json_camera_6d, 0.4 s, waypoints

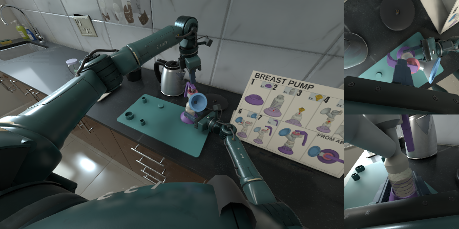R 93 -15 676, -67 -43 61, 74 -47 48, 47. L 92 -152 586, 22 63 75, 23 71 -67, 0. Base. Head 19 46. Camera 528, 0 -70 -72
{"right": {"position": [0.093, -0.015, 0.676], "rotation": [-0.077, -0.769, -0.635, 0.742, -0.469, 0.479], "gripper": 0.047}, "left": {"position": [0.092, -0.152, 0.586], "rotation": [0.949, -0.315, -0.015, 0.225, 0.711, -0.666], "gripper": 0.000}, "base": [0.000, 0.000, 0.000], "head": [0.332, 0.801]}

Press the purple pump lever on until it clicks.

{"right": {"position": [0.092, -0.016, 0.676], "rotation": [-0.076, -0.762, -0.643, 0.739, -0.476, 0.476], "gripper": 0.038}, "left": {"position": [0.093, -0.139, 0.600], "rotation": [0.948, -0.317, -0.011, 0.226, 0.701, -0.677], "gripper": 0.000}, "base": [0.000, 0.000, 0.000], "head": [0.332, 0.797]}
